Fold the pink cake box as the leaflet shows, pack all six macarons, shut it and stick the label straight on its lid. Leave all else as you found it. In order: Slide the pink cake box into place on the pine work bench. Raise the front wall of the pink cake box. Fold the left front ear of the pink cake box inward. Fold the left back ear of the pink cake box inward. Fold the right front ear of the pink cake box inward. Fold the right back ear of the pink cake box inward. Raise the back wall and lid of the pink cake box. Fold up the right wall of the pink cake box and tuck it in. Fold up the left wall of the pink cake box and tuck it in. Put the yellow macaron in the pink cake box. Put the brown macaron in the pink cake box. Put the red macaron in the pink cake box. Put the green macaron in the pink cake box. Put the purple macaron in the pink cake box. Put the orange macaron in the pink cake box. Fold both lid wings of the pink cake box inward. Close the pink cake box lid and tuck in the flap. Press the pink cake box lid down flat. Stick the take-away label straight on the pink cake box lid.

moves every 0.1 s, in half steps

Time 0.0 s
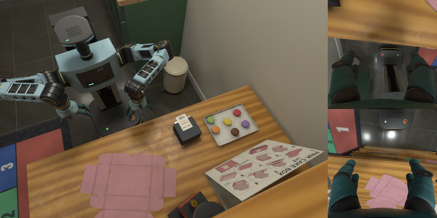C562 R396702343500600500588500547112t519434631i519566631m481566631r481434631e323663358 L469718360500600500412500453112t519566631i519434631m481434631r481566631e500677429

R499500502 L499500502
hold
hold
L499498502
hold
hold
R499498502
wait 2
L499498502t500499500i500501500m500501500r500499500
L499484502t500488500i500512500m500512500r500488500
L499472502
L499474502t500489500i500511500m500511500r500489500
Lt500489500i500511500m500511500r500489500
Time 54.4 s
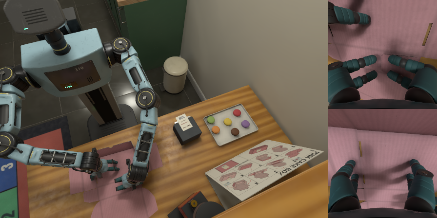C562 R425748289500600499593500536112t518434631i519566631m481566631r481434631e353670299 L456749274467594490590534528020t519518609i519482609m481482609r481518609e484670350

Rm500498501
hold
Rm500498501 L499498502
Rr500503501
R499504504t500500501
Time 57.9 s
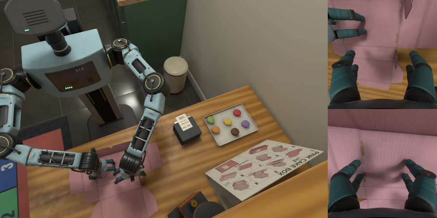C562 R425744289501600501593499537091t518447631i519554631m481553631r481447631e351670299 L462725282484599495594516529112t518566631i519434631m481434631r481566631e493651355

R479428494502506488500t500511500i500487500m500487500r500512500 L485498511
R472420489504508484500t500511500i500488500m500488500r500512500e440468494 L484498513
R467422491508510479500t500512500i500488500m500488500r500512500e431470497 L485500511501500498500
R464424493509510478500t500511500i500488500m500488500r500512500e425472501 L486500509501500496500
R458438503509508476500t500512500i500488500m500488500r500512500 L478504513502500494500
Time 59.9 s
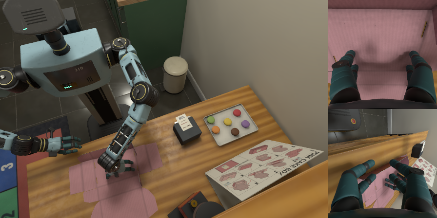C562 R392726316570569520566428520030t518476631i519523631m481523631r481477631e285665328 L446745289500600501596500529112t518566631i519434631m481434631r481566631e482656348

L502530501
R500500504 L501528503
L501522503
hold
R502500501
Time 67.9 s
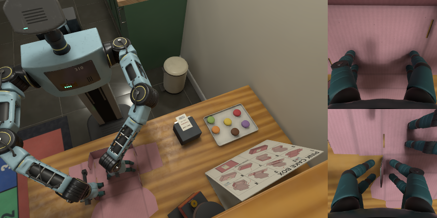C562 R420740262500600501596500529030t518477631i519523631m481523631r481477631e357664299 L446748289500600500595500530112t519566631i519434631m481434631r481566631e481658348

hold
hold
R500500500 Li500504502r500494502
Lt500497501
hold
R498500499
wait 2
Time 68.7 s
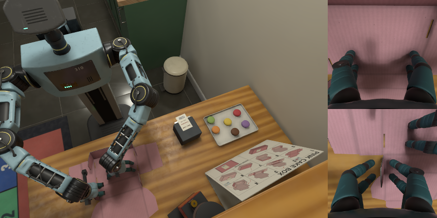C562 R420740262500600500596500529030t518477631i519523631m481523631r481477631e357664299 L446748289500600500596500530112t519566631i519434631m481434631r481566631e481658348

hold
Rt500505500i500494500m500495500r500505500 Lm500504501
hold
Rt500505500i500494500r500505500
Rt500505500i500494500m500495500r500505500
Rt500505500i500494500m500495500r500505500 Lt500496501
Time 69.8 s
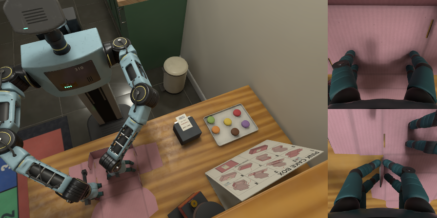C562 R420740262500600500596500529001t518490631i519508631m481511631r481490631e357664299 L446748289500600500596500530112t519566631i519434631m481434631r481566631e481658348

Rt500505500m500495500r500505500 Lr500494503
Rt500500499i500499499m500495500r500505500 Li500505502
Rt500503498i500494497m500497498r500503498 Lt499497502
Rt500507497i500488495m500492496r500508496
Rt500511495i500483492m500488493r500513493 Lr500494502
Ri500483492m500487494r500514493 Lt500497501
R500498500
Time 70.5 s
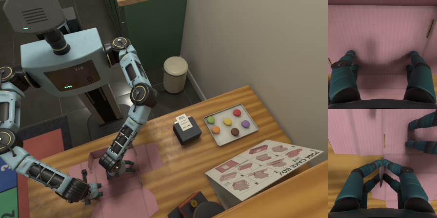C562 R420740262500600500596500529000t518493631i519506631m481506630r481493631e357664299 L446748289500600500595500530112t518566631i519434631m481434631r481566631e481658348

R500490506i500484492
R498482512
R497476520
R494474526
R493476529
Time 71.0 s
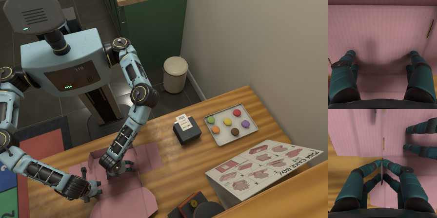C562 R420737265500600500596500529000t518493631i519506632m481507631r481493631e354662298 L446748289500600500596500530112t519566631i519434631m481434631r481566631e482658348

R490476532
R490486537
R489500539
R489514539 Li500504502
R490524537502498501500 Lt500496501i500504502
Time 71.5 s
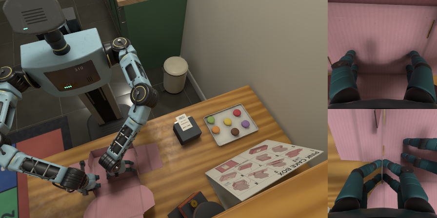C562 R417736271501600499596500529000t518493631i519507632m481506630r481493631e348660297 L446748289500600500596500529112t519566631i519434631m481434631r481566631e481658348

R490536537
R491544533e496512500
R493548525
R493550519 Li500504502
R496552511
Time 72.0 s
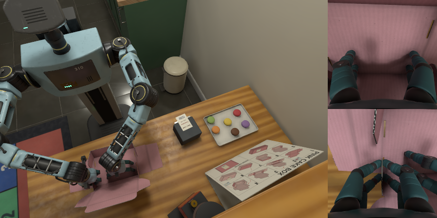C562 R416742278501600499595500530000t518494630i519506632m481506630r481493630e347661297 L446748289500600500596500529112t519566631i519434631m481434631r481566631e481659348

R498550506
R498538499 Lt500497502r500495501
hold
R500516496
Lt500497501i500504501m500506502
Lr500496502
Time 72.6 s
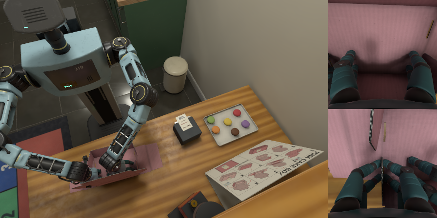C562 R415747279501600500595500530000t519493630i519506632m481506630r481493630e347664298 L446748289500600500596500529112t518566631i519434631m481434631r481565631e481659347

Lt500496500i500506500m500507501r500494501
L502506501500500500500t500488500i500513500m500513500r500486500
L501494503500502500500r500487500
L499480502t500487501i500514501m500514501r500486501
L499468502500504500500t500488500i500512500m500513500r500487500e504474501
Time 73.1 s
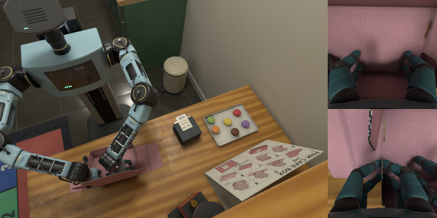C562 R416747278500600500595500530000t519493631i519506631m481506630r481493630e347664298 L446746290500600500596500528090t518553631i519447631m481447631r481552631e482658348

L500454506t500489500i500512500m500512500r500488500
L504444512t500489500i500511500m500512500r500488500
L507440516t500488500i500512500m500512500r500488500
L508438518t500489500i500512500m500512500r500488500
L514442520t500489500i500512500m500512500r500488500
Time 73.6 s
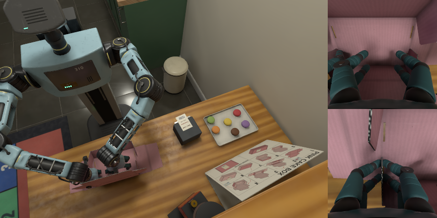C562 R416747278501600500595500530000t519493631i519506631m481506630r481493630e347664298 L447734293500600500596500527055t518535631i519464631m481464631r481535631e486650350

L521446523t500488500i500512500m500512500r500488500
L535460526t500493500m500508500r500493500e532470527
L547476527t500496499i500507499m500506499r500494499e535476531
L556490528t500496500i500505500m500505500r500496500
L559496529t500496499i500505499m500505499r500495499
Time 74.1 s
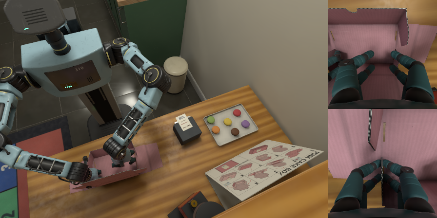C562 R416747278501600500595500530000t519493631i519506631m481506630r481493630e347664298 L456727298500600500596500527032t518524631i519475631m481475631r481524631e493644357

L558504529t500499500i500501500m500501500r500499500
L556512528t500499500i500501500m500501500
L543528521
L529544513
L515558506e499526491
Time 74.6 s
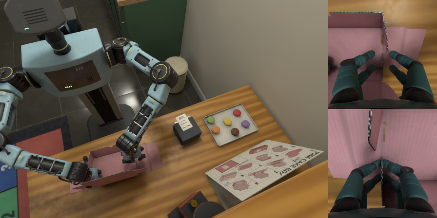C562 R416747278500600500595500530000t519493631i519506631m481506630r481493630e347664298 L465732303500600500596500527029t518523631i519477631m481477631r481523631e501645363

L506564502e494528487
L499552502e491520486
hold
hold
hold
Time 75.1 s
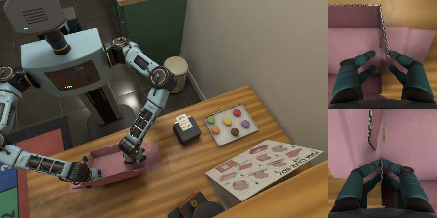C562 R416747278500600500595500530000t519493631i519506631m481506630r481493630e347664298 L466740304500600500596500527029t518523631i519477631m481477631r481523631e500649361

hold
Lt500495500i500505500m500504500r500496500
hold
Lt500495500i500505500m500504500r500496500
Lt500495500i500505500m500504500r500496500
Lt500495500i500505500m500504500r500496500
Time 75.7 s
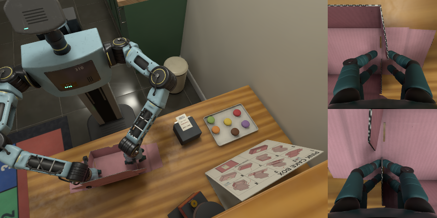C562 R416747278500600500595500530000t519493631i519506631m481506630r481493630e347664298 L466740304500600500596500527018t518516631i519483631m481481631r481519631e500649361

Lt500495500i500505500m500504500r500496500
Lt500495500i500505500m500504500r500496500
Lt500495500i500505500m500504500r500496500
Lt500495500i500505500m500504500r500496500
Lt500495500i500505500m500504500r500496500
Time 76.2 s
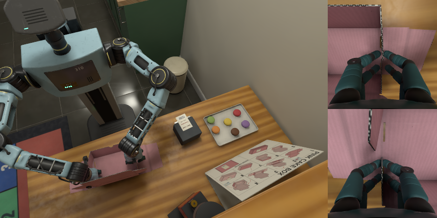C562 R416747278500600500595500530000t519493631i519506631m481506630r481493630e347664298 L466740304500600500596500527003t518509631i519490631m481487631r481513631e500649361

Lt500495500i500505500m500504500r500496500
Lt500499500i500501500m500504500r500496500
Li500500499m500504500r500496500
Lt500501499i500500499m500504500r500496500
Lm500504500r500496500
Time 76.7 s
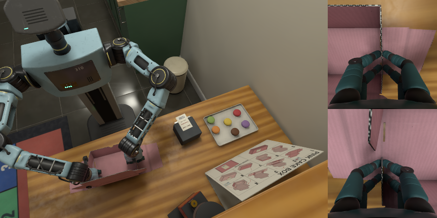C562 R416747278500600500595500530000t519493631i519506631m481506630r481493630e347664298 L466740304500600500596500527001t518507631i519490631m481492631r481508631e500649361

Lt500497499i500504499m500502499r500498499
Lt500493498i500509497m500507497r500493497
Lt500491496i500513494m500511494r500489494
L501504498t500491496i500513494m500512494r500488494
L499514497
L499526497
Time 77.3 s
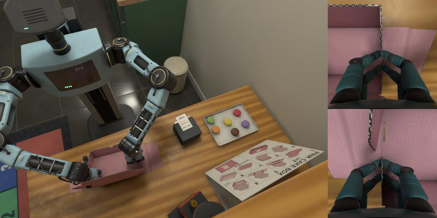C562 R416747278501600500595500530000t519493631i519506631m481506630r481493630e347664298 L465741303500600500596500527000t518505631i519492631m481494630r481507630e500649361

L497536497
L499544497m500510495r500490495
L499544497
L498540499
L497530501
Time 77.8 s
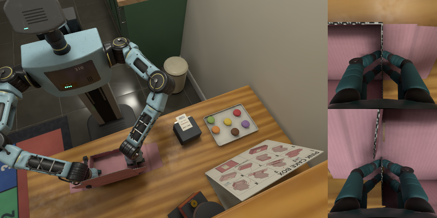C562 R416747278501600500595499530000t519493631i519506631m481506630r481493630e347664298 L465747302500600500596500527000t518505630i519492630m481494630r481507630e498653359

hold
hold
R498504499t500509496i500486494m500489495r500512495
Rt500504499i500494498m500495498r500506498
R499498497t500499500i500501500m500501500r500499500
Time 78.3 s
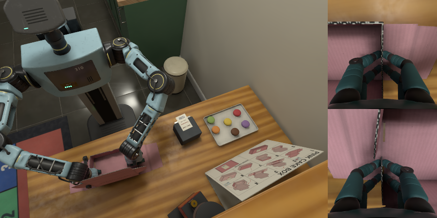C562 R416747278501600500595500530000t519492631i519506632m481506630r481493631e347664298 L465747302500600500596500527000t518505630i519493630m481494630r481507630e498653359

R499486497t500498500i500503500m500502500r500497500
R499448497t500496500i500504500m500504500r500495500
R496410500501500498500t500487499i500515499m500513500r500487500e478454496
R471406502504502489500t500487499i500515499m500515500r500487500e440452500
R444428502509502478500m500511500
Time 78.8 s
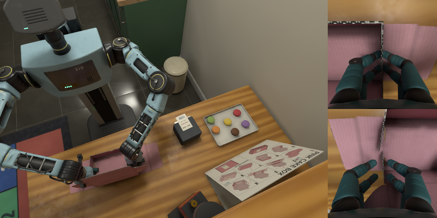C562 R413733278504600501595496530024t519479631i519520631m481520631r481480631e342658297 L465747302500600501596500527000t518505630i519493630m481494630r481507630e498653359

R416462502511502466500t500496500r500495500
R401488500513502460500i500502500
R392510501515502456500
R390528502515502456500
R394554502513502460500
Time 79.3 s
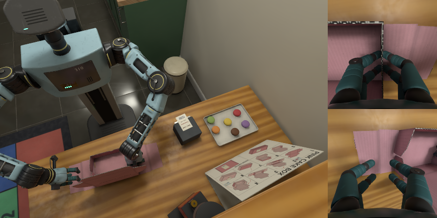C562 R393733278533594510590465527030t519477631i519523631m481523631r481477631e311660305 L465747302500600501596500527000t518505630i519493630m481494630r481507630e498653359

R405576502511502466500
R437578501506502479500e457528533
R473564503
R510538506
R532516510500500500500
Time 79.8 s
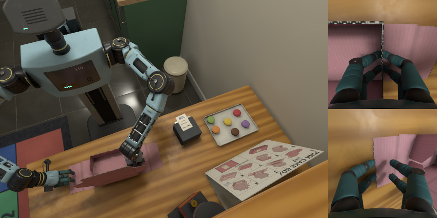C562 R384745279545588513585453524029t519478630i519523631m481523631r481478630e301666311 L465747302500600501596500527000t518505630i519493630m481494630r481507630e498653359

R531492510
R523478507r500498501
R519466505i500499500r500501500
R521458508t500507499i500493499m500493499r500510498
R527456508t500509498i500492498m500492498r500512497
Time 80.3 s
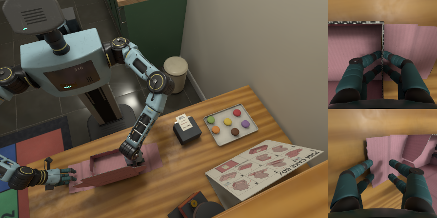C562 R387740280544589512585454524031t519472631i519520630m481520630r481473632e302665310 L465747302500600501596499526000t518506630i519493630m481494630r481507630e498653359

R534458511
R546462514
R556470517e527488480
R566482519t500507499i500498500m500499500r500511498
R567496520t500506499i500497499m500497499r500510498
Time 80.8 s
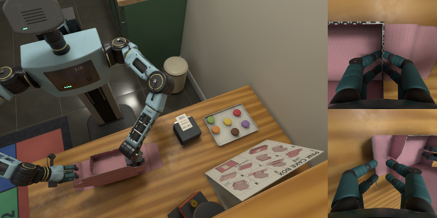C562 R396731282544589513586454525014t519484628i519515629m481515629r481485628e305662308 L465747302500600501596500527000t518506630i519493630m481494630r481507630e498654359

R556508515t500502500i500496499m500496499r500507499
R536514512t500498502i500499500m500498500r500501501
R512522509498500506500t500495503i500502501m500502501r500496502
R493530506497500514500t500498502i500497500m500497500r500501501
R477532504494500521500t500503501i500488496m500488496r500508498
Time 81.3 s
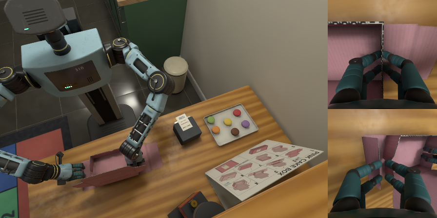C562 R401734284541590512587457525001t518494625i519512629m481512629r481495625e311662305 L465747302500600500596500527000t518505630i519493630m481494630r481507630e498654359

R467530502494500528500t500501501i500486495m500486495r500507498
R461528502493500529500t500499502i500486494m500486494r500505499
R459528501493500529500t500497503i500484493m500484493r500504500
R468528505496500522500t501495505i500485494m500485494r500501502
Rt501491507i500490497m500490497r500495505
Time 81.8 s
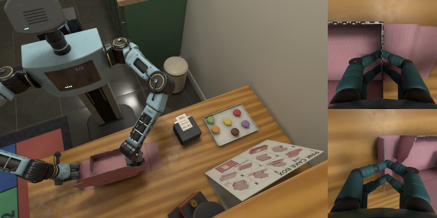C562 R395735283526596507593473526000t518502622i519511629m481511630r481503622e312660304 L465747302500600500596500527000t518505630i519493630m481494630r481507630e498654359

R490530509499498508500
Rt501490507i500492498m500491497r500493506
Rt501488508i500494499m500493498r500491507
Rt501487508i500496499m500495499r500489507
R498516512t501487507i500497499m500497499r500488507
R496490511t501482508i500502500m500502500r500482508
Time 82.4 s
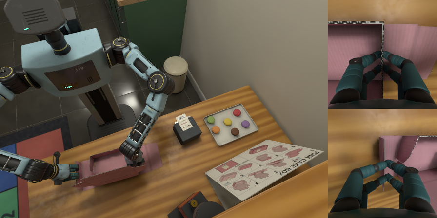C562 R394734283525597507593474527000t518501623i519512630m481512631r481501623e312660304 L465747302500600501596500527000t518505630i519493630m481494630r481507630e498654359

R484474507504500495500t501478508i500509500m500508500r500477508
R468472499508500479500t501478507i500511501m500511501r500478507
R449484489509500467500t501484504r500483504e429506545
R436506482511500459500t500494501m500505500r500493501
R442518484509500465500t500499500
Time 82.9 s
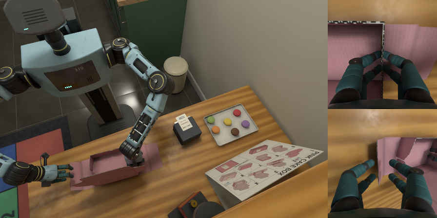C562 R385732282542590513586456525030t519476631i519522631m481522631r481476631e301661311 L465747302500600501596500527000t518505630i519493630m481494630r481507630e498654359

R464516488
R487506495502500490500
hold
R502500501
hold
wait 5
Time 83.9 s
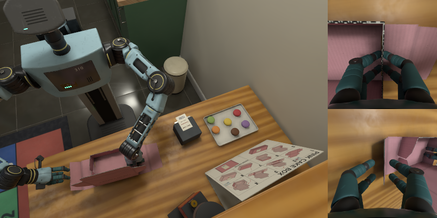C562 R382733281548587514583450524030t519477631i519523631m481523631r481477631e296662315 L465747302500600501596500527000t518505630i519493630m481494630r481507630e498654359

R515516510500502500500
R529530520499504502500t500505500i500494500m500495500r500504500
R540538524497504507500
R548532521494502515500t500505500i500494500m500495500r500504500
R543518517493500523500t500505500i500495500m500495500r500504500
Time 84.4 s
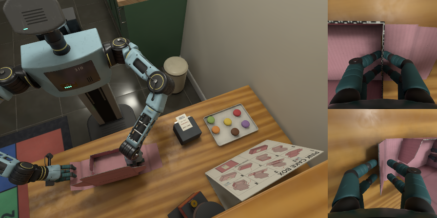C562 R389739284544589512586455523019t519482631i519517631m481518631r481480631e300663311 L465747302500600501596500527000t518505630i519493630m481494630r481507630e498654359

R536506512493500529500t500505500m500495500r500504500
R531496510491500533500r500504500
R525494508491500533500t500501500i500498499m500499500r500501500e559478465
R518496505493500523500t500503499i500494498m500495498r500504499
Rt500501500i500499500m500499500r500502500
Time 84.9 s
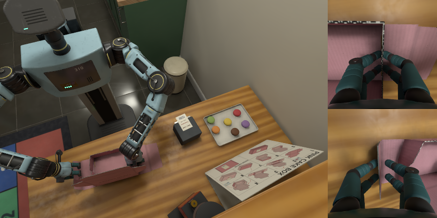C562 R394739286524597507593475525009t519486631i519512630m481513630r481485630e311660304 L465747302500600501596500527000t518505630i519493630m481494630r481507630e498653359

Ri500501500m500500501
R502500501499500502500m500502501
hold
hold
Rt499500500
Ri500496501m500495500r500504501
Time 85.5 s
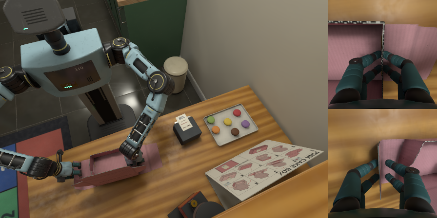C562 R394739286523597506594476525012t518486631i519514631m481514631r481486631e313660304 L465747302500600501596500527000t518505630i519493630m481494630r481507630e498653359

hold
Ri500496500m500495500r500505500
Rt501500500i500494500m500494500r500499500
Ri500494500m500494500
Rt500501499i500499499m500499499r500502499
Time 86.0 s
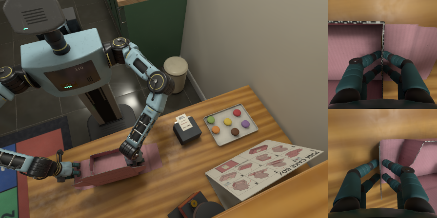C562 R394739286523597506594476525004t519486631i519506631m481506631r481487632e313660304 L465747302500600501596500527000t518505630i519493630m481494630r481507630e498653359

Rt500505498i500495497m500495497r500510497
Rt500509497i500490494m500490494r500516494
Rt500510496i500487493m500486493r500518492
Rm500487493
R508488501497500507500t500506497
R521466506494500521500
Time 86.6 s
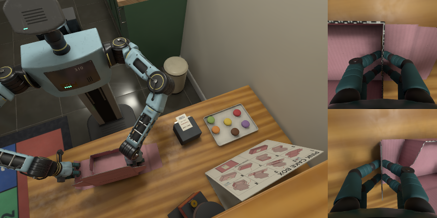C562 R394738286522597506594477525000t519491629i519504629m481504630r481491631e313660304 L465747302500600501596500527000t518505630i519493630m481494630r481507630e498653359

R539448511491500533500
R554440515491500539500
R570442518490500541500
R582448521490500537500e639462479
R592460523491500533500e639472489
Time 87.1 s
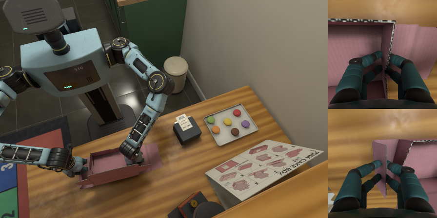C562 R404727288496600499597504526000t519491629i519506630m481506631r481491631e333652298 L465747302500600500596500527000t518506631i519494629m481495629r481508630e498653359

R599476526493500525500e639484500
R578490521496498516500i500486492m500485491r500515493
R527496508499498504500
R482500497500498494500
R457500490502500490500
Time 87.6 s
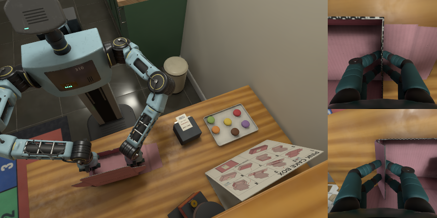C562 R415724291485599496595515526000t519491629i519505630m481505630r481492630e349650298 L465747302500600501596500527000t518505630i519492630m481494630r481507630e498653359

R449504487504500489500t500503499i500493497m500492496r500507497
R445510487505500487500t500500501i500501500m500501500r500500499
R445502487505500482500t500498500i500503500m500503500r500498500
R449484487505500481500t500496500i500504500m500504500r500496500
R450468489508500475500t500488500i500514500m500514500r500488500
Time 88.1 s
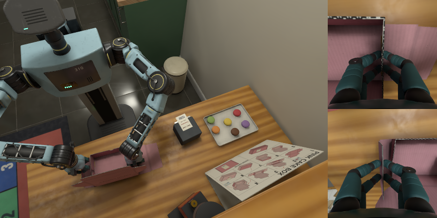C562 R405725289495600498596505526001t519490629i519507630m481508630r481490630e332651298 L465747302500600501596500527000t518505630i519493630m481494630r481507630e498653359

R450466496510500468500t500488501i500515501m500515501r500488501e395498528
R446476501511500461500t500492502
R443492504512500458500t500497501
R440504505512500458500
R440512505512500458500
